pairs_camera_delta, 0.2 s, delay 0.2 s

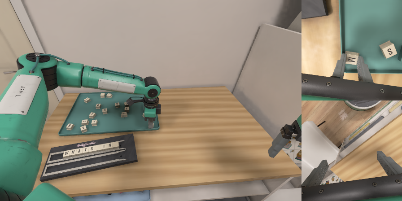R 361 143 346, 0 79 61, -91 -26 33, 110. L 1 112 717, 1 79 61, 8 -61 79, 25. Base. Head 25 38. Camera 556, 0 -79 -61

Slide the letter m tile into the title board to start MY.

R: position x=+0 y=+0 z=+0 | L: position x=+0 y=-13 z=-10 rotation rx=+0.1 ry=+0.0 rz=+0.0 grip=-25 | base forward=+0 left=+0 turn_left=+0.0 | head pan=-0.1 tilt=+0.0
